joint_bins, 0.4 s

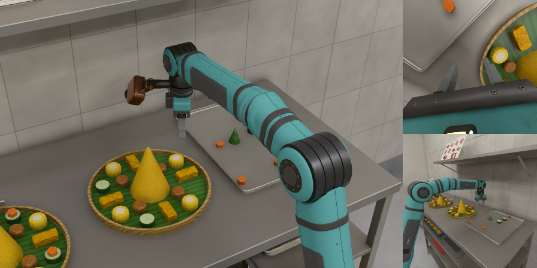R joints -8 18 79 0 83 -62, 830 114 84, 0 0 -100, -94 34 1, 52. Base. Camera -423 566 1023, 75 -31 -58, -37 -93 2

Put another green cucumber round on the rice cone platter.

151 138 114 129 132 110 121 128 128 128
